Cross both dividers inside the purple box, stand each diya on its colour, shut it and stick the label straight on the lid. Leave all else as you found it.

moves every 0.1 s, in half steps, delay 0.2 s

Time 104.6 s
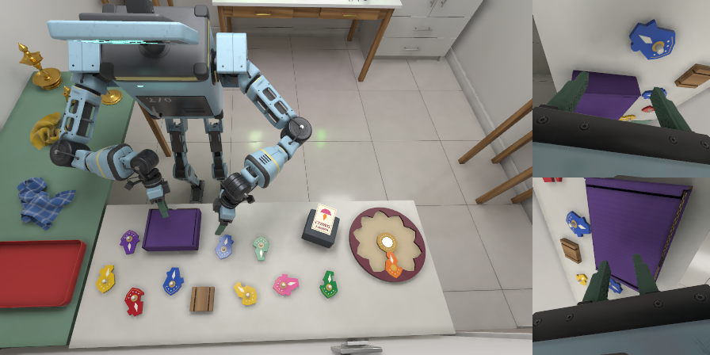C561 R412745345519584449466554577026e330713390 L466750339464588468516472405090e535703411

R424478440494462488500 L620476519442478481460
R443484453492472490500 L616472513445484479466
R461486467492482494500 L612468507447490477500
R478492481496490496500 L610464503451498475500
L606462499455502471500
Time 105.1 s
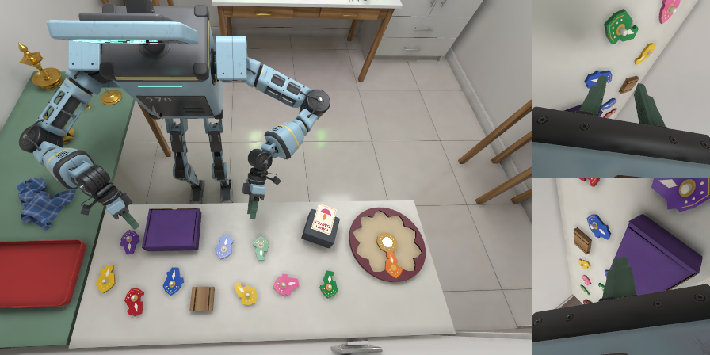C561 R393737330541580457447560560000e308704397 L499743343489562423521425437036e554697440

L588468496465504473500
L564478498475506479500
L534488497486504488500
L514496498
L502498498498500498500
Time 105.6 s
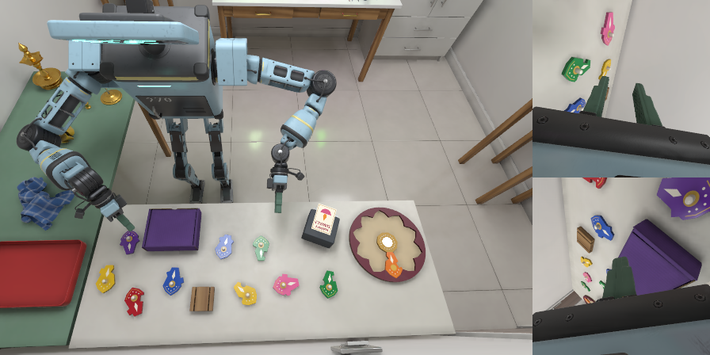C561 R391737329544579457446561558000e305704398 L522735343497535406501406465036e560687455

L500500500
L500502500
hold
hold
R500502500
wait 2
R500502500
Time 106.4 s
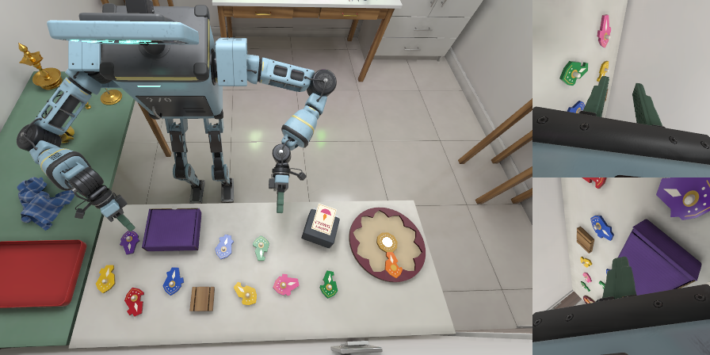C561 R391737329544579457446561558000e305704398 L522734343498534406499406466036e560686456

B499503496
B496508488
R502500502 B493515478
B491522469
B489528461
B487532455
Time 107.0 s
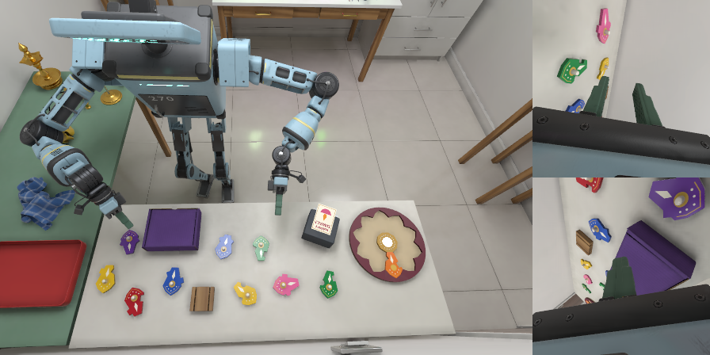C561 R388737332542579455449561561000e306704403 L520734340494534406498406466036e562686452

B486534452
B486534451
B487532453
B488529458
B490525464
